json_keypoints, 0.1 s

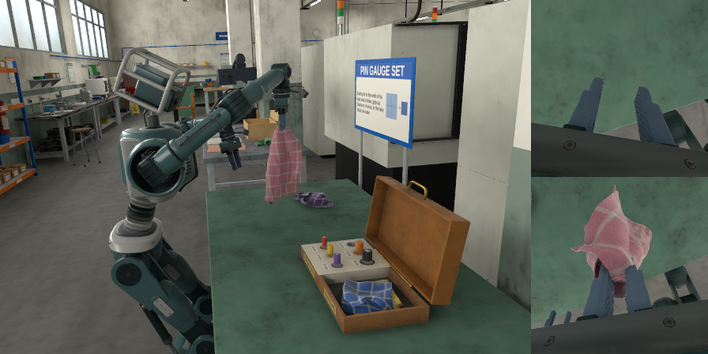R 488 -6 401, 0 0 -100, -23 -97 0, 13. L 328 270 213, 22 -12 -97, -51 -86 -1, 36. Base. Camera 225 -1511 634, 12 96 -26, 99 -14 -5
{"right": {"points": [488.6, -6.7, 521.2, 492.1, 9.9, 401.3, 484.7, -22.2, 401.1]}, "left": {"points": [301.0, 285.0, 329.3, 313.8, 246.3, 213.1, 342.1, 294.4, 213.5]}, "base": [0.0, 0.0, 0.000]}

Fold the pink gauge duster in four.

{"right": {"points": [495.3, -0.1, 504.4, 498.1, 13.2, 384.4, 492.1, -12.6, 384.4]}, "left": {"points": [301.0, 285.1, 329.2, 313.8, 246.3, 213.0, 342.1, 294.5, 213.5]}}
